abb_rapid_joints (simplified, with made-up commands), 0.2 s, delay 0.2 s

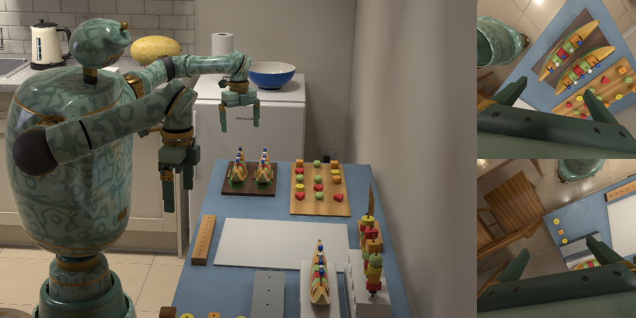R joints 136 62 -105 102 157 -130 87, 454 -344 1130, 0 0 -100, 0 100 0, 110. L joints 103 94 -83 113 135 -117 10, 376 479 1011, 6 -6 -100, 75 66 1, 110. Torso joints 286. Base. Camera 901 -1559 1721, -23 90 -37, 97 25 1
T_ROB_R: MoveAbsJ [135.8,61.5,-104.9,101.7,157.0,-129.9,87.1], v10, fine, tool0;
T_ROB_R: g_MoveTo 110.0;
T_ROB_L: MoveAbsJ [102.7,94.0,-82.8,112.6,135.3,-117.4,10.1], v10, fine, tool0;
T_ROB_L: g_MoveTo 109.7;
Set_torso [286.1];
Set_base [0.0,0.0,0.0];

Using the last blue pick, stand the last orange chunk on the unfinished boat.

T_ROB_L: MoveAbsJ [102.3,91.6,-80.6,109.5,138.4,-125.0,13.7], v80, fine, tool0;
T_ROB_L: g_MoveTo 110.0;
